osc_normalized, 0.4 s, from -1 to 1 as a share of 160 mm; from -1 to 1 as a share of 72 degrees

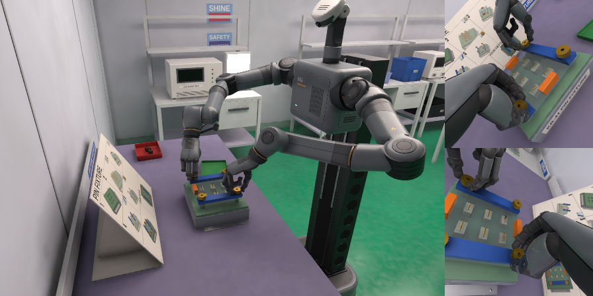R 615 21 960, -1 -2 -100, 45 89 -2, 17, tips 14 30 123, 25 62 124, 6 65 125, -13 40 62. L 501 163 960, 0 0 -100, -91 41 0, 17, tips 17 -31 123, 25 -64 124, 6 -65 125, -13 -40 62. Camera 862 952 1521, -32 -84 -43, -93 36 0

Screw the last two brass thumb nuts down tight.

[0.008, 0.014, 0.005, -0.002, -0.012, -0.505, 0.97, 0.013, 0.033, -0.015, 0.000, -0.014, -0.003, 0.000, -0.029, -0.011, 0.000, 0.006, -0.020, -0.004, 0.016, -0.009, 0.009, 0.007, -0.507, 0.97, 0.002, -0.029, -0.013, 0.000, 0.017, -0.005, 0.000, 0.010, -0.006, 0.000, 0.000, -0.016]
